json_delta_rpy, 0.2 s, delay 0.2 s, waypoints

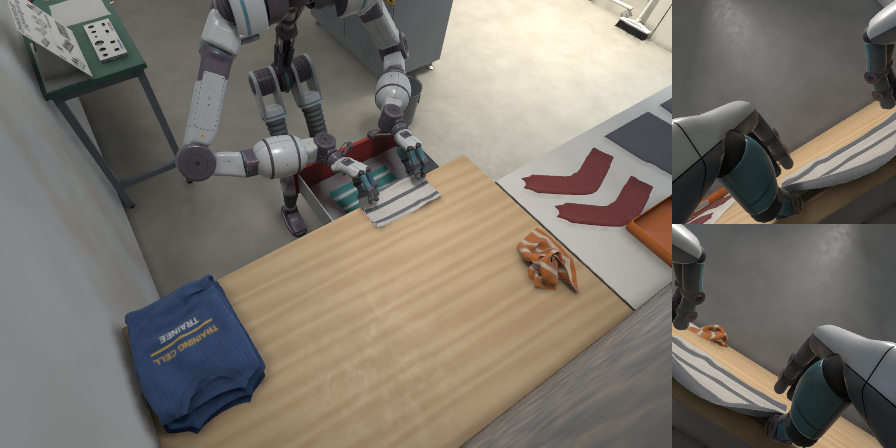R 605 -20 845, 76 10 -65, 64 9 76, 31, tips 22 18 153, 30 69 155, 6 70 155. L 599 178 846, 76 -7 -64, -64 5 -76, 31, tips 22 -18 153, 29 -70 155, 6 -70 155. Base. Camera 1301 -560 1971, -49 28 -83, 50 87 0

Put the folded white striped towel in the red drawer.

{"right": {"position": {"x": -0.4, "y": 0.0, "z": 0.5}, "grip": 0.21, "thumb": {"thumb_x": -0.1, "thumb_y": 2.3, "thumb_z": 0.2}, "index": {"index_x": 0.0, "index_y": -6.0, "index_z": 0.0}, "middle": {"middle_x": 0.0, "middle_y": -5.0, "middle_z": 0.0}}, "left": {"position": {"x": -0.1, "y": 0.4, "z": -0.1}, "grip": 0.21, "thumb": {"thumb_x": 0.0, "thumb_y": -1.7, "thumb_z": -0.3}, "index": {"index_x": 0.0, "index_y": 6.0, "index_z": 0.0}, "middle": {"middle_x": 0.0, "middle_y": 6.0, "middle_z": 0.0}}, "base": {"forward": 0.4, "left": -0.2, "turn_left": 0.0}}
